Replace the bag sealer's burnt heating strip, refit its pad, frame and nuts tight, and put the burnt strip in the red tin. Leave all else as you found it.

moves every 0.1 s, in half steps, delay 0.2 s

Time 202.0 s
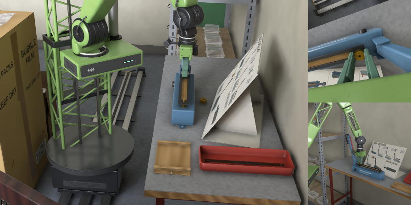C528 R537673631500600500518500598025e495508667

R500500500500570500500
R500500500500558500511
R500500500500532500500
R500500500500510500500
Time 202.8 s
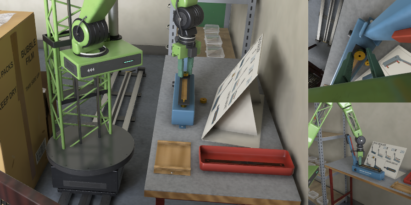C528 R537673631500600500579500561036e495508668

R500500500500420500500
R500500500500418500500
R500500500500420500500
R500500500500420500500
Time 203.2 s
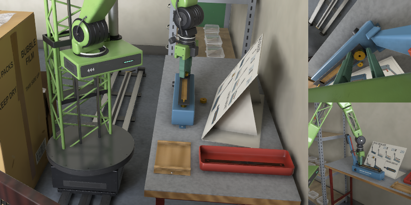C528 R537673631500600500540500592036e495508668

R500500500500418500500
R500500500500418500500
R500500500500420500500
R500500500500420500500
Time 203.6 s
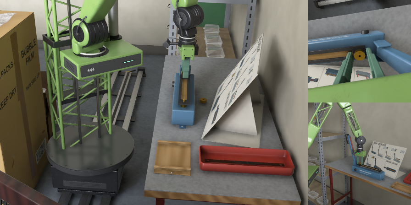C528 R537673631500600500479500598036e495508668

R500500500500418500500
R500500500500418500500
R500500500500420500500
R500500500500420500500
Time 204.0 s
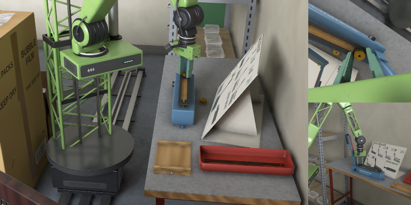C528 R537673631500600500432500573036e495508668

R500500500500418500500
R500500500500418500500
R500500500500420500500
R500500500500420500500
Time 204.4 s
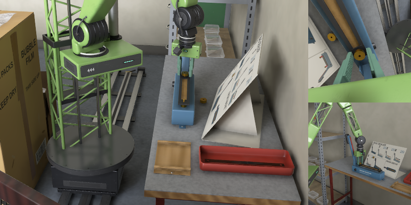C528 R537673631500600500402500521036e495508668

R500500500500422500500
R500500500500430500500
R500500500500444500500
R500500500500470500500
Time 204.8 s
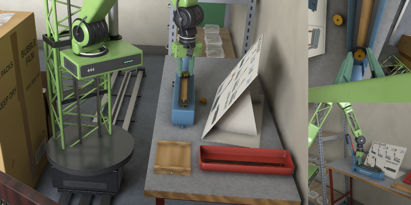C528 R537673631500600500408500461036e495508668

hold
hold
R500498500500500500479
hold
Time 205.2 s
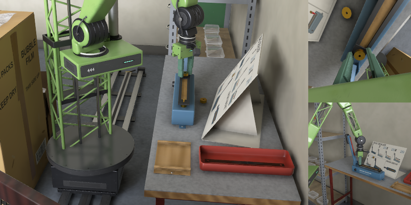C528 R537673631500600500421500439036e495508668

R500500500
hold
hold
hold
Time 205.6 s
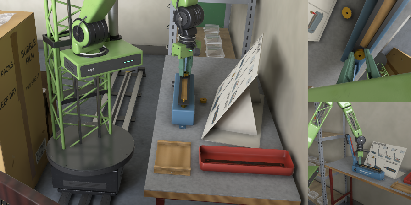C528 R537673631500600500421500439026e495508668

R500500500500512500500
R500500500500542500500
R500500500500568500500
R500500500500580500500
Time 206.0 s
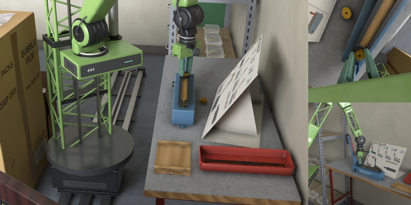C528 R537673631500600500419500441025e495508668

R500500500500582500500
R500500500500582500500
R500500500500580500500
R500500500500580500500
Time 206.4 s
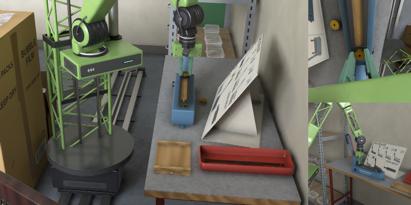C528 R537673631500600500400500494025e495508668

R500500500500582500500
R500500500500582500500
R500500500500582500500
R500500500500582500500
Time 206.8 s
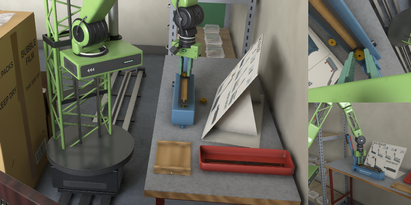C528 R537673631500600500415500553025e495508668

R500500500500580500500
R500500500500580500500
R500500500500582500500
R500500500500582500500
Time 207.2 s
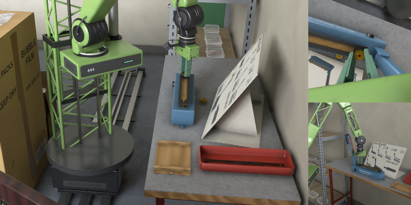C528 R537673631500600500461500592025e495508668

R500500500500580500500
R500500500500580500500
R500500500500582500500
R500500500500578500500
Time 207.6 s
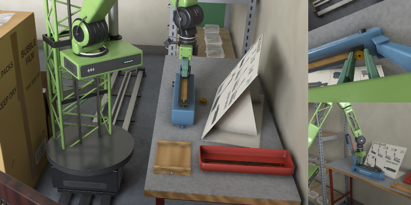C528 R537673631500600500521500598025e495508668

R500500500500568500500
R500500500500552500511
R500500500500528500500
hold
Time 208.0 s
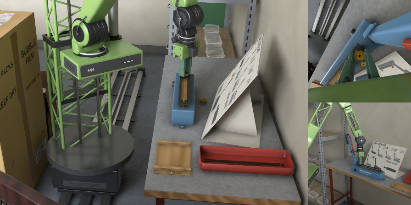C528 R537673631501600500571500570025e495508668

hold
hold
hold
R500500500500466500500
R500500500500430500500
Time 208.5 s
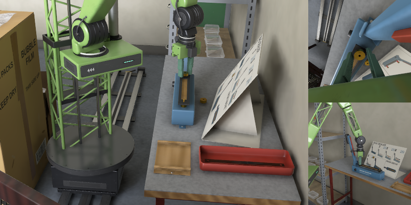C528 R537673631501600500579500561036e495508668

R500500500500418500500
R500500500500418500500
R500500500500420500500
R500500500500420500500
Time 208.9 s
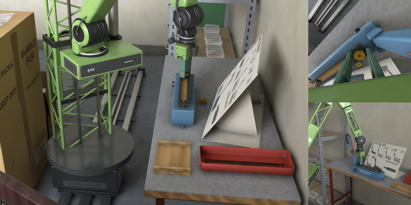C528 R537673631501600500541500591036e495508668

R500500500500418500500
R500500500500418500500
R500500500500420500500
R500500500500420500500
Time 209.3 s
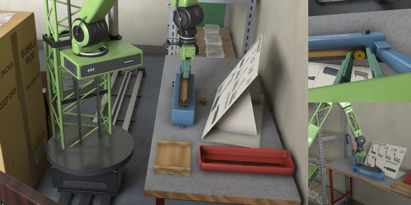C528 R537673631500600500481500598036e495508667

R500500500500418500500
R500500500500418500500
R500500500500420500500
R500500500500420500500
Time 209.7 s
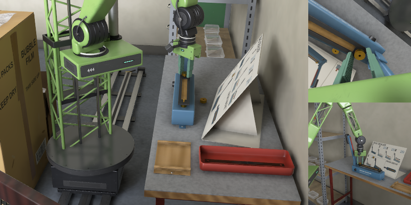C528 R537673631500600500422500563036e495508667

R500500500500418500500
R500500500500418500500
R500500500500420500500
R500500500500420500500
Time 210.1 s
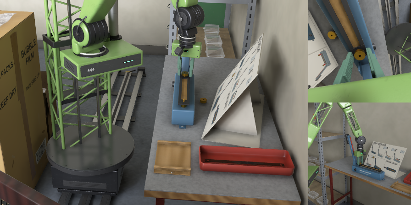C528 R537673631500600500401500514036e495508668

R500500500500422500500
R500500500501430498500
R500500500501442498500
R500500500500468500500
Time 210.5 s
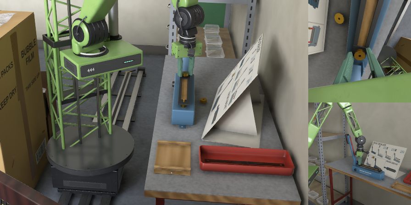C528 R537673631500600500413500451036e495508667

hold
hold
R500500500500500500479
hold
